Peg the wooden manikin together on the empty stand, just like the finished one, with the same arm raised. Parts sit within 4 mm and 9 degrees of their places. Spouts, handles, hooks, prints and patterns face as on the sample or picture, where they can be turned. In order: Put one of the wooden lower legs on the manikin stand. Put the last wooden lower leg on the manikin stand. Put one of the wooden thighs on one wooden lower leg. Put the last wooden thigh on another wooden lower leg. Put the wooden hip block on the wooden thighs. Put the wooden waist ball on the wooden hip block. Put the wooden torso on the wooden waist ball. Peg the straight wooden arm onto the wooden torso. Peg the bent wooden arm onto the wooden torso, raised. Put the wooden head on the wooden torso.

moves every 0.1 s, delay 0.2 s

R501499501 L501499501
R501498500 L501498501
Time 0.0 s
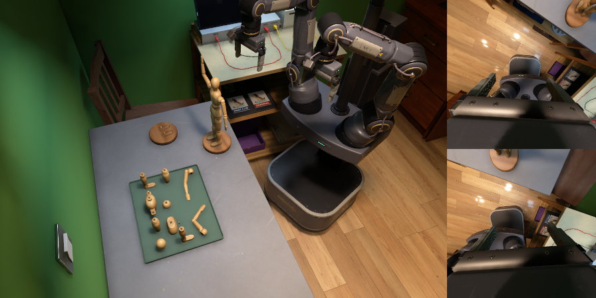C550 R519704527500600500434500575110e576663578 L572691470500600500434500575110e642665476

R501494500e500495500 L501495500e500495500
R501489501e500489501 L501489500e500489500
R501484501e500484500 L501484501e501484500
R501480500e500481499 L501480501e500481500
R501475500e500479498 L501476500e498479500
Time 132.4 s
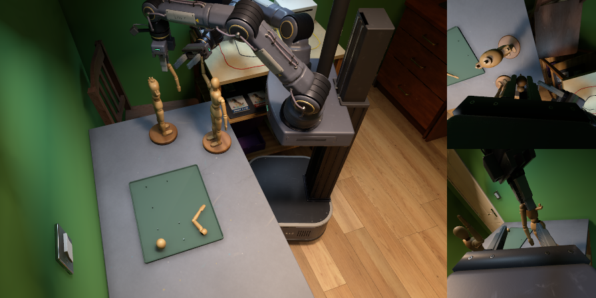C550 R455701518449505414421537550062e520696638 L440697511500600500495500600021e511630477

L494501496500459501500
L494501495500459501500
L494500495500458500500
L493500495500459500500
R498501496501500501500 L492501495500460500500
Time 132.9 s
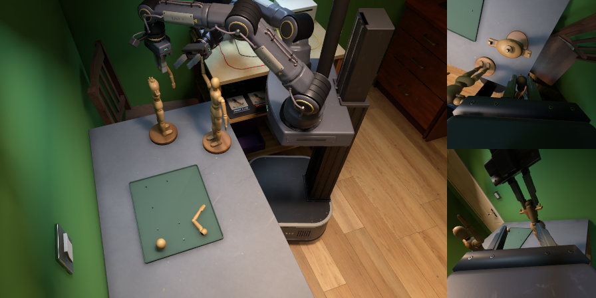C550 R455701518449505414421537550062e520696638 L437697509501600500425501566021e510632482

R493504492501501502500 L492501494500458501500
R485508485502502505500 L492502494500459501500
R478511478504503509500 L491501494500459500500
R472513472506505513500 L491501494500462500500
R469513469507506516500e474536464 L491502494500465500500
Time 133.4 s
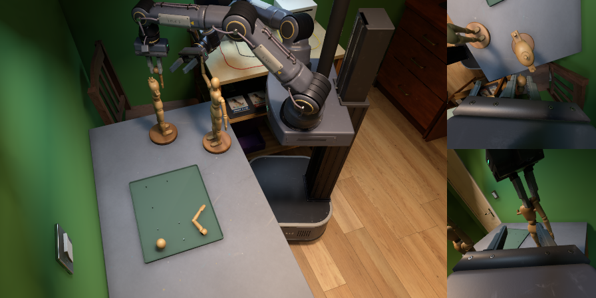C550 R448704512446504416420529553062e514702632 L432698507501600500400500496021e507636485

R473509472508506516500e479532465 L492501494500473500500
R477506475507506514500e483523469 L491501494500483501500
R482502479505504509500e486513474 L494501495500492501500
R485500480e487505478 L498501497
R487498483501501501500 L500500499
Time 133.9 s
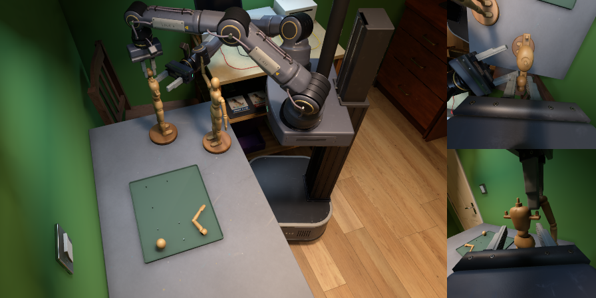C550 R433709498438500422422502562062e503716615 L426699504500600500411500454021e503641486

R491497487 L501500500
R495497491
hold
hold
hold
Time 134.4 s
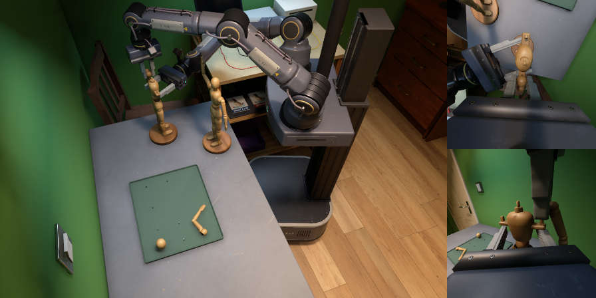C550 R429709492437500422422500563062e499715608 L426700504500600500411500454021e503641486

R501499500
R501499500500500500460
R501499500500500500460 L501500498
R501499500500500501460 L501502498
hold
R501499500500500500460 L501500499
R501499500500500500460
R501499500500500500490
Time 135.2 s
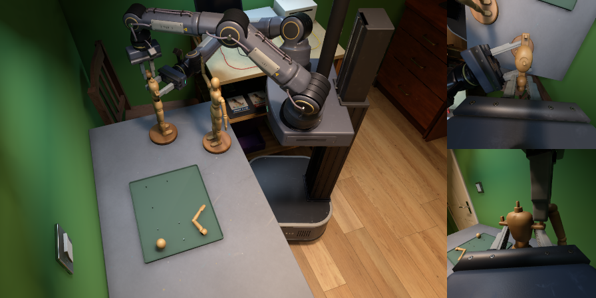C550 R429709492437499422422500563047e499715608 L426701503500600500411500454021e503641486

R501499500500500500490
R501499500500500500490
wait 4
L501500500
L501500500500499500500
L501501500
L501502500
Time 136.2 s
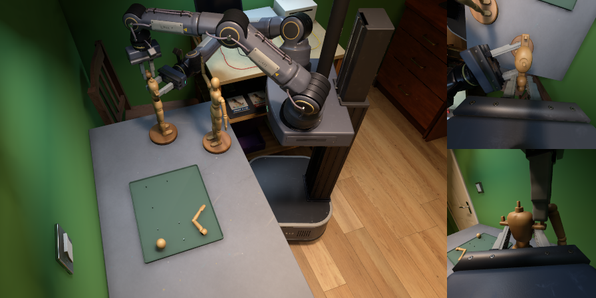C550 R429709492437499422422500563047e499715608 L426701503500600500412500453021e503642486

L501503500
L501503500
L502503499
L502504499
hold
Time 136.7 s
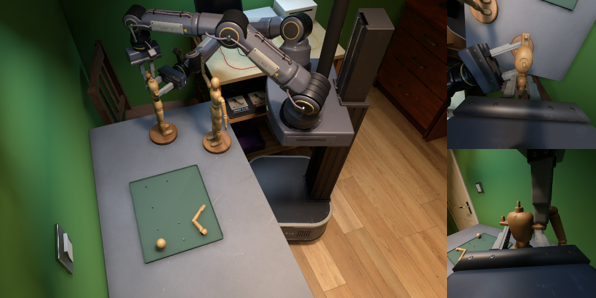C550 R429709492437499422422501563047e499715608 L425702504500600500412500453021e503642486

L501503499
hold
hold
L501499499
hold
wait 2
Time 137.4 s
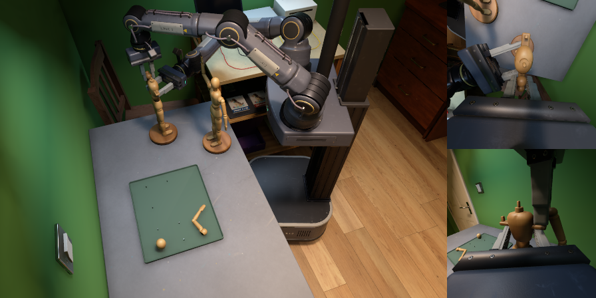C550 R429709492437499422422501563047e499715608 L425702504500600500412500453021e502642486

L502500500500500500510
L502500500500500500507
hold
hold
hold
L501495499
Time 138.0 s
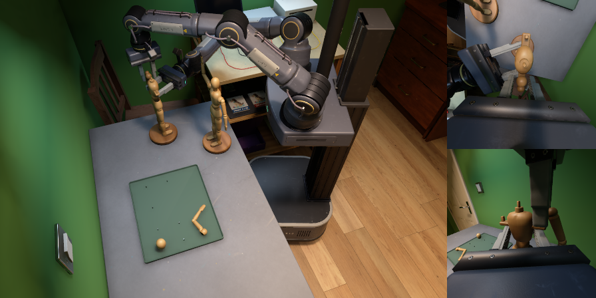C550 R429709492437499422422500563047e499715608 L426702504500600500412500453031e502642486

L501490499
L501487499
L500485498
L496488495
L492494492
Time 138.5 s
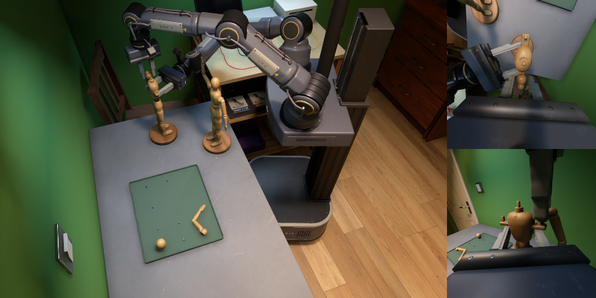C550 R429709492437499422422500563047e499715608 L425698503500600500412500453028e502643486

L493500492
L497503496
R501498499 L500503499
R501497499501500501500 L501504499
L502505499
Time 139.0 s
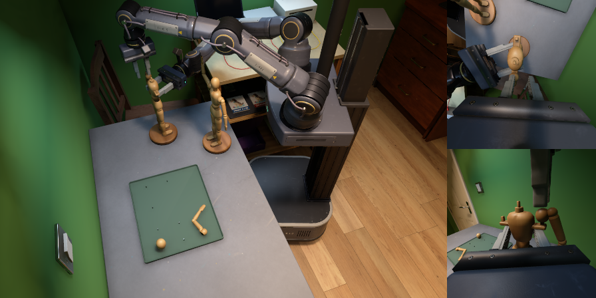C550 R429709492437499422422500563047e499715608 L422697501500600500412500453028e498647485

R501497500501500501500 L502506499
L502508499
R501496500 L502509499
R501495500502500502500 L502509499
R501494500 L502509499
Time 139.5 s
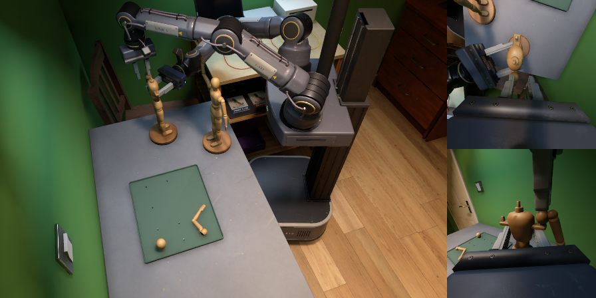C550 R429709492437500422422500563047e498714608 L422698501500600501412500453028e499647485

L502507499
R501495500500500502500 L502505499
R501497500 L502502499
R501499500499500501500 L502500499
R501500500498500500500 L501499499
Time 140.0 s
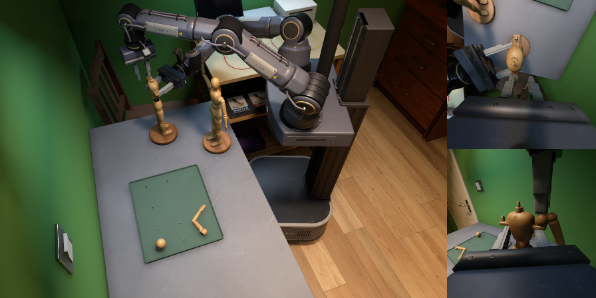C550 R429709492437501422422500563047e498714608 L422699501500600501412501453028e499647485

R501500500
hold
hold
R501500500500500500515 L502493500
R502500501 L503488498
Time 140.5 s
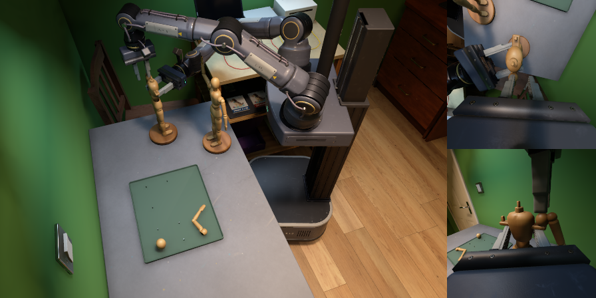C550 R428709492437499422422500563047e499715608 L422699500500600500412500453028e499647485

R508500507 L506486489
R515500515501499500500 L510485479
R522499523504496498500 L514483468
R526500527507492495500 L517484462
R525501524511488492500 L516487465
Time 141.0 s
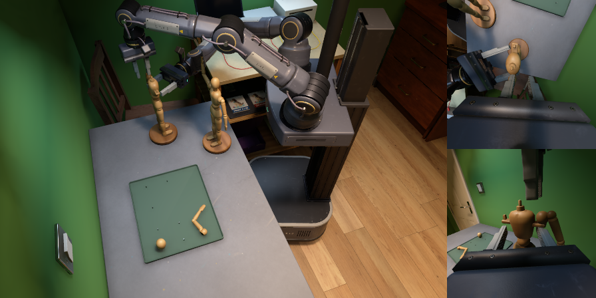C550 R433709497438500421421500562062e502711616 L424692494500600500412500453028e503640481

R523500520514484491500 L513490470
R521497517517482491500 L510493477
R520495516519481492500e516397480 L508495483
R519489519521482492500 L505496489
R518482521521484493500
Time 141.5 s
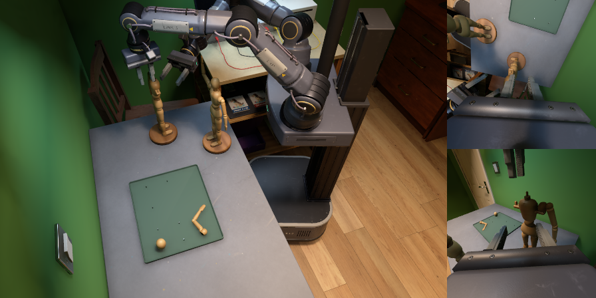C550 R445709508463528412408500539062e509663621 L431687478500600500412500453028e510631473

R517478522523486494500
R515475522525488495500
R514469521527489497500e520460463 L502499500
R513464523528488498500e517470467
R512462524528488498500
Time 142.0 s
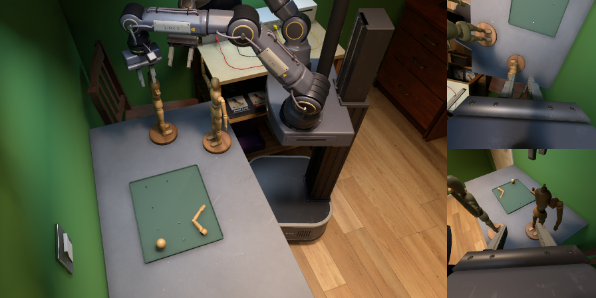C550 R454698520490566426401500513062e523630602 L431686477500600500412500453028e510631472

R510466522528489499500
R508468520528489501500
R507469520527488502500
R506471519526489503500
R506473516523491503500
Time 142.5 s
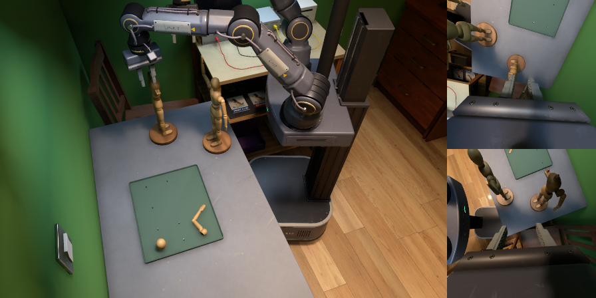C550 R459679533502595468400500492062e526622589 L431686477500600500412500453028e510631472

R505477513517493503500
R504482509510495502500
R503489506505498501500
R501495502502499500500
R501498500
